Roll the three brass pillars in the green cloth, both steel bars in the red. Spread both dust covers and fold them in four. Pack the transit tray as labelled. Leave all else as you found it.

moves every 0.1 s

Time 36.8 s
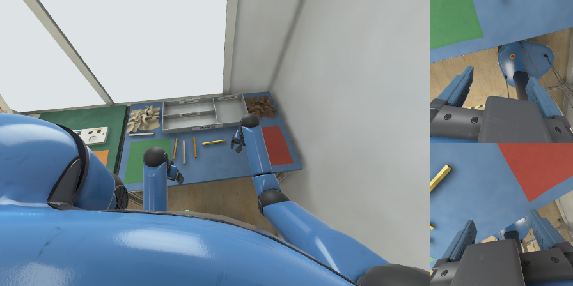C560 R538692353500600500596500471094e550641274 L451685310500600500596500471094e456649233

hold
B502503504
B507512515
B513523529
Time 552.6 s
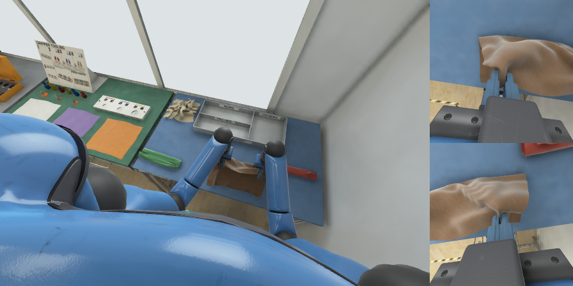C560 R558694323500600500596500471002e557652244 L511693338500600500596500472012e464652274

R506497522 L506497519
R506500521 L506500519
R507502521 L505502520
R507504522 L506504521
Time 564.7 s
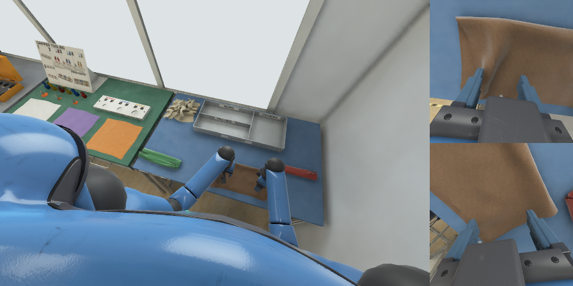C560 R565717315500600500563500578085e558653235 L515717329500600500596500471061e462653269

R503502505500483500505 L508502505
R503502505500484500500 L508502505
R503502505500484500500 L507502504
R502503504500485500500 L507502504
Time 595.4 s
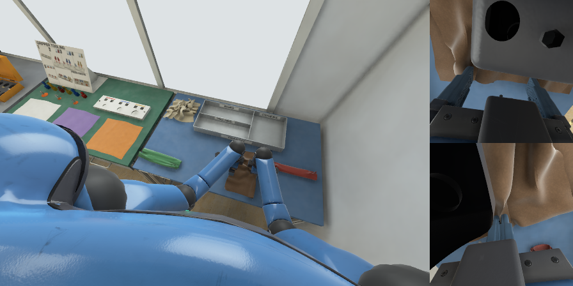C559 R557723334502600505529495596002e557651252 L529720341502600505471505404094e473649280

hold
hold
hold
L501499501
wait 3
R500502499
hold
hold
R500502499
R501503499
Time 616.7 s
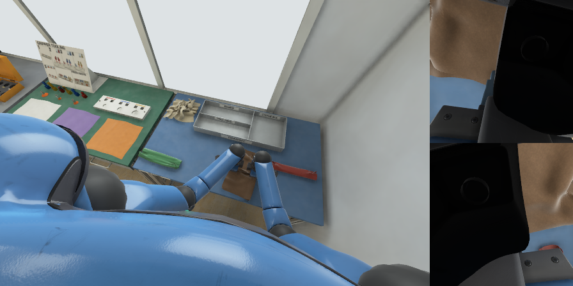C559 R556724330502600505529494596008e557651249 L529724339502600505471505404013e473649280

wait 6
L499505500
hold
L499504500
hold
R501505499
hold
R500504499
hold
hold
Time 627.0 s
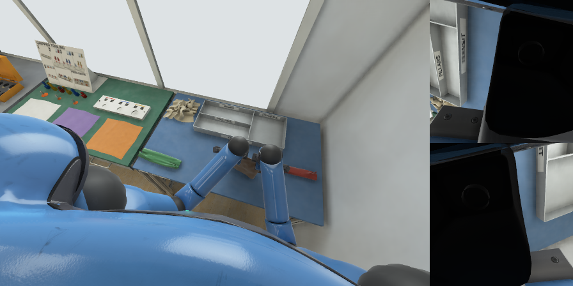C560 R555683330509595529527469591004e557653237 L529683338509595529472531409004e466652271

hold
hold
hold
hold
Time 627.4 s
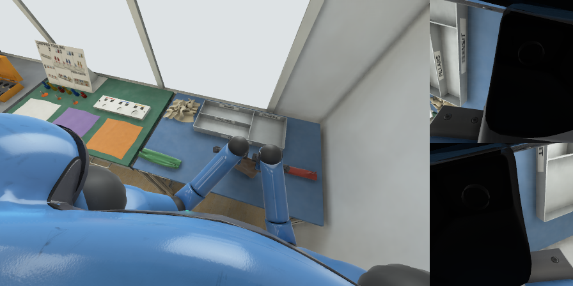C560 R555683330509595529527469591004e557653237 L529683338509595529472531409004e466652271

B499496500
B496487500
B493476501
B491467501
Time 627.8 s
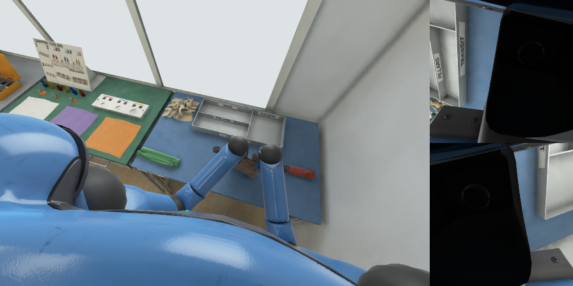C560 R556683329510595529527470591004e559653236 L530683337510595529473531409004e468652269

B491463500
B491465500
B493473500
B495484500
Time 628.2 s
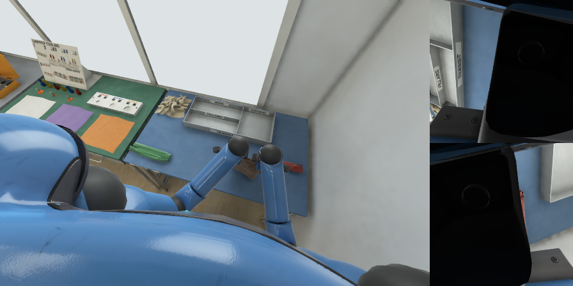C559 R554683330508595530528469591004e554653239 L527683339508595530472531409004e464652272

hold
hold
L496500502
hold
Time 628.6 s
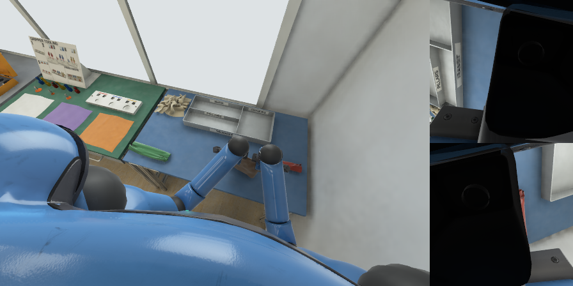C560 R556683329510595529527469591004e558653237 L529683338509595529473531409004e468652270

hold
hold
hold
hold
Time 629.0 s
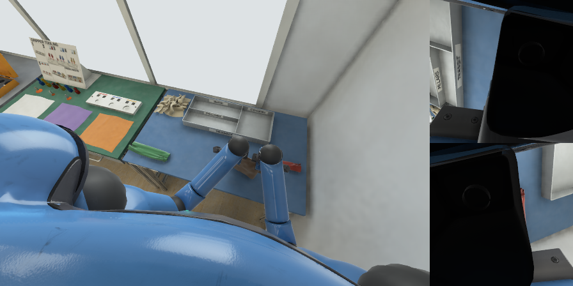C559 R555683330509595529528469591004e556653238 L528683338509595530472531409004e465652271

hold
hold
hold
hold
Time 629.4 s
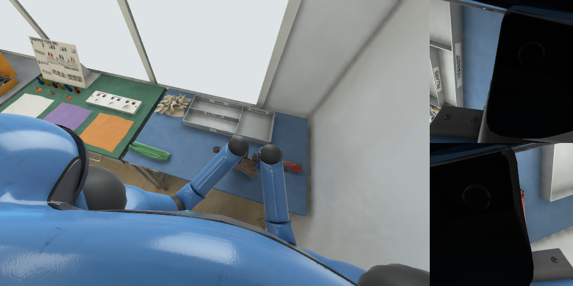C560 R556683330509595529527469591004e557653237 L529683338509595529472531409004e467652270

hold
hold
hold
R499500503502500499500 L499500503502500499500
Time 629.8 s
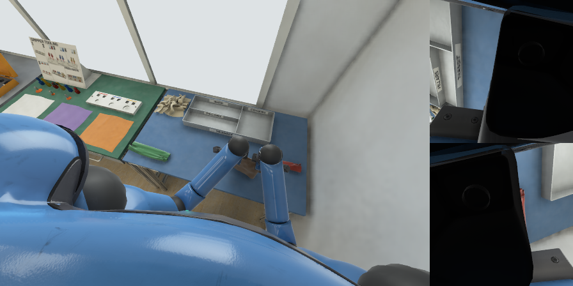C559 R555683330509595529527469591004e557653237 L529683338509595529472531409004e466652271

R498499506504500499500 L498499506504500499500
R498499510507500498500 L497499511507500498500
R498499516511500497500 L497499515511500497500
R497499520514500496500 L496499520514500496500
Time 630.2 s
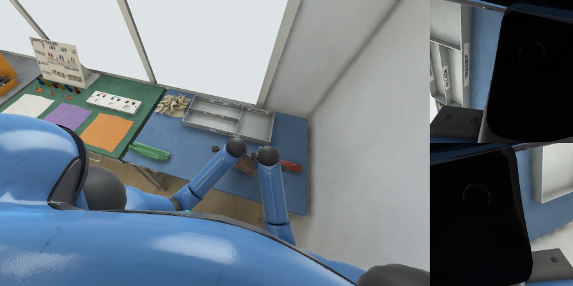C560 R554683334512591539526459587004e556653236 L528683343512591539473541413004e464653269

R496498522516500495500 L495499523515500495500
R497500522515500495500 L495500522515500495500
R498503521514500495500 L497503521515500495500
R500506520513500496500 L500506519513500496500
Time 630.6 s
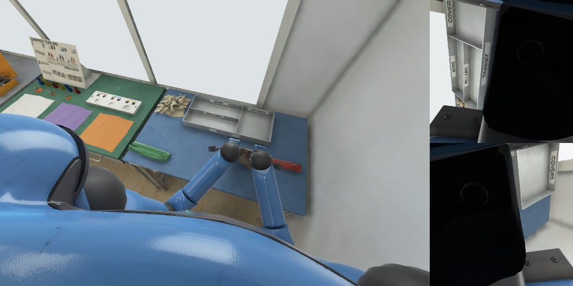C559 R553683344518580558523440576004e557653233 L526683352518580558477560424004e459653265

R502508517512500497500 L501509517511500497500
R503510513510500497500 L502510514510500497500
R503512509508500497500 L502511509509500497500
R502512503507500498500 L501511503507500498500
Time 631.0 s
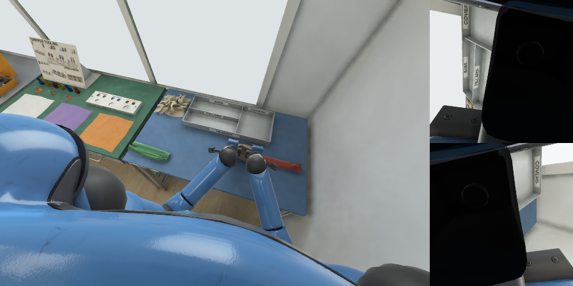C560 R554688350521570569520428567004e557653232 L527688358521569569480572434004e457653263

R501511497505500498500 L499511498505499498500
R499510492504500499500 L498511492504500499500
R498511488503501499500 L498511488503500499500
R498511487502501499500 L498511487502500499500
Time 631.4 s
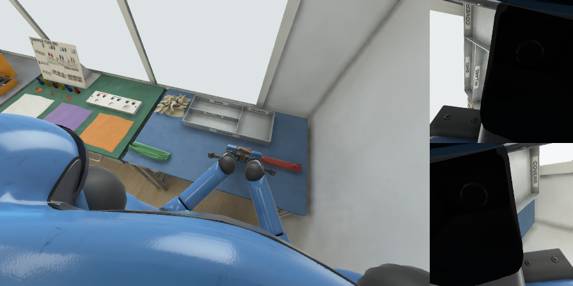C560 R554692347522565573519424562004e558653227 L527693356522565573481576438004e454653260

R499511487502500499500 L497511487502500499500
R499511487 L497511487
R498511487502500499500 L497510487502500500500
R498511487 L498510487502500500500
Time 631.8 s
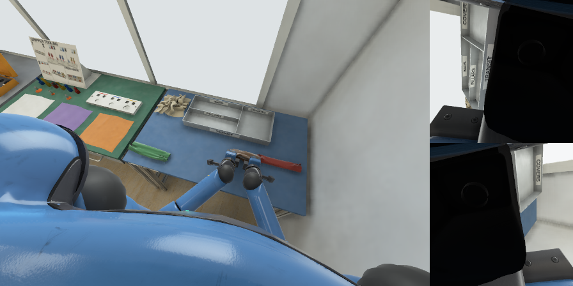C560 R553697342523562575518422560004e559653221 L526697350523562575482578440004e450653257

R498511486502500500500 L498511487502500499500
R498511487502500500500 L498511487
R499511487 L497511487501500500500
R499510487501500499500 L497511487501500500500
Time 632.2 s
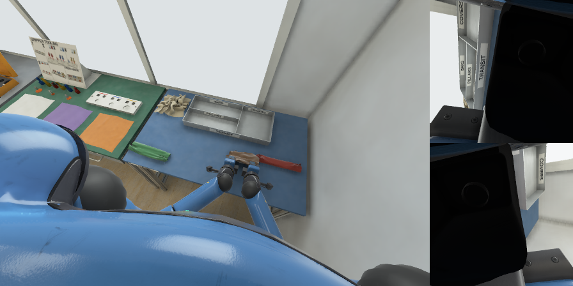C559 R552702336523561576518421558004e561653216 L525702344523561576482579442004e446653255

R498511487 L498511487501500499500
R498511487501500499500 L498511487501500499500
R498511487502500500500 L497511487501500500500
R498511487 L497511487501500500500
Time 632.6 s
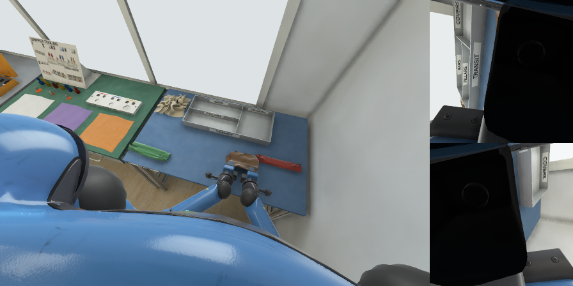C560 R551707330523559577517419557004e563652212 L524707339524559577483581443004e443653254

R499510487501501499500 L497510487501500500500
R499510487501501499500 L498510487501500500500
R498510487 L498510487501500500500
R498509488 L497509488
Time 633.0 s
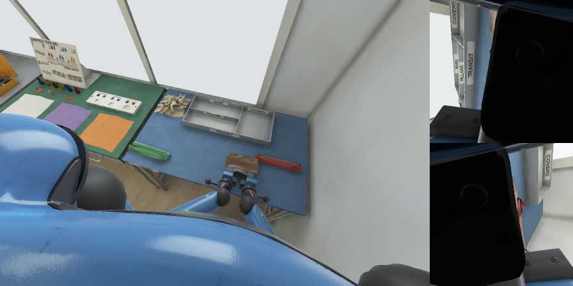C560 R550712325524558578517418555004e566651210 L523712333524558578483582445004e441652254

R499508489 L497508488
R498507489 L498507489
R498506488501500500500 L498506489
R498506489 L497506489
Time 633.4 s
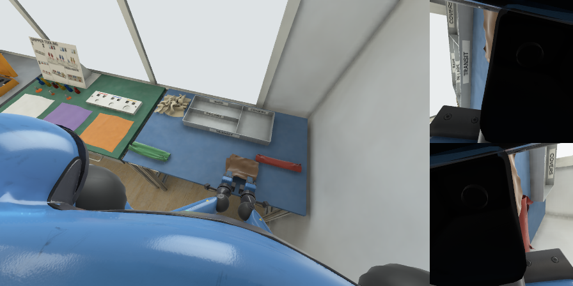C560 R549715320524557578517418555004e568650208 L522715328524558578483582445004e439652254

R498506489 L497506489
R499506489 L498506489
R499506489 L497506489
R498506490 L497505490
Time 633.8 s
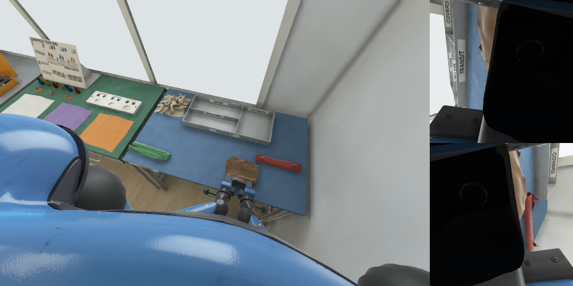C560 R548718315524557579517418555004e571650206 L521718323524558578483582445004e437652255

R498505492 L498504492
R499503494 L499503494
R500502496 L499502496
hold
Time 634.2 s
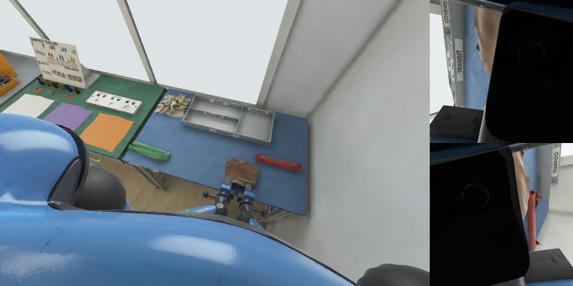C560 R547719312524557579517418555004e572649206 L521719320524558578483582445004e436652255

hold
hold
R501500499 L500501499
R502501497 L501501497
R503502495 L502501495
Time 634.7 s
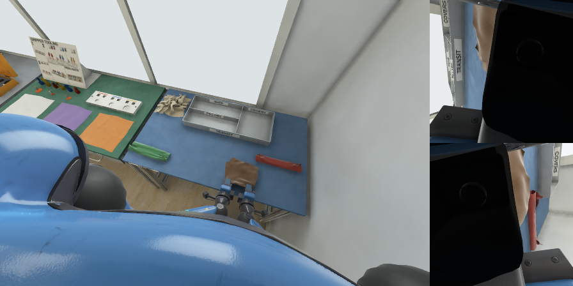C560 R548720311524557578517418555004e573649206 L521720319524558578483582445004e437652256

R503502494 L503502494
R504502494 L504503494
R504502494 L503502494
R503502495 L502501496
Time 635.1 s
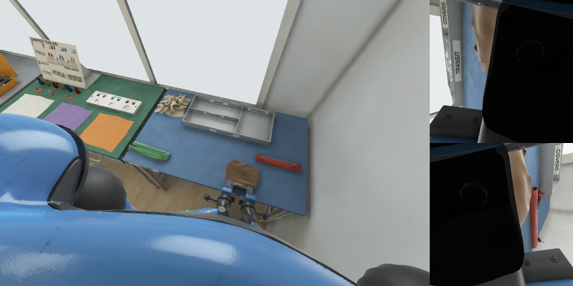C559 R549721309524557578517418555004e574648204 L522721317524558578483582445004e437652257

R502502497 L501501498
R501501498
hold
hold
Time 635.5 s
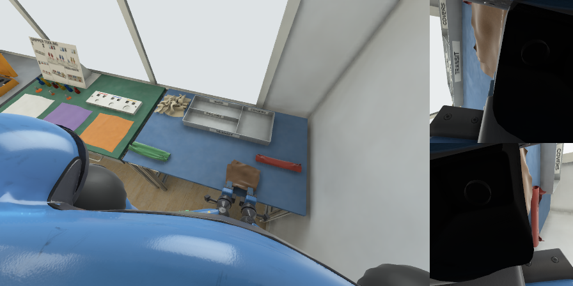C560 R550721308524557579517418555004e574648203 L523721316524558578483582445004e438652257

hold
hold
R501499501499500500510 L500499500500500500510
R501498501499500500505 L500498501500500500505
R501497501500500500510 L500498502500500500511
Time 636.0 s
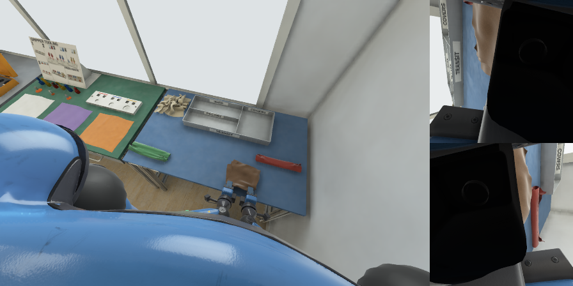C560 R550721308523558578517419556013e574648203 L523720317524558578483582445004e438652257

R501497502 L500497502
R500497502500500500507 L501497502500500500517
R500497502 L500497502499499500500
R501497502499500500506 L501497502499500500520
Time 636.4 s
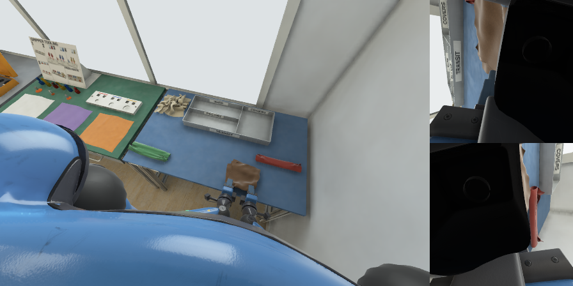C559 R550719309523558578517419556027e574648203 L523719318524559578483581444027e438652257

R501497502 L501497501
R500498501 L501497501500500500500
R500498501
hold
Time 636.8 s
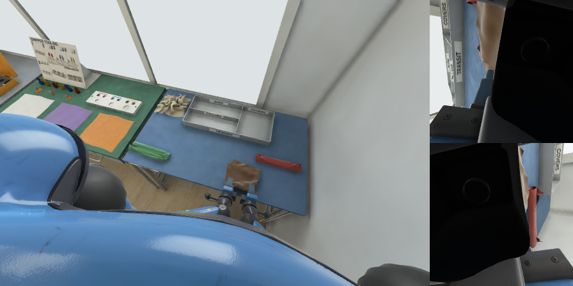C559 R550719309523559577517419556027e573648203 L523718318524559577483581444028e438652256

hold
R500499499 L499499500499500500500
R500498498499500500500 L497498499
R501496496498500501500 L495496497498500501500
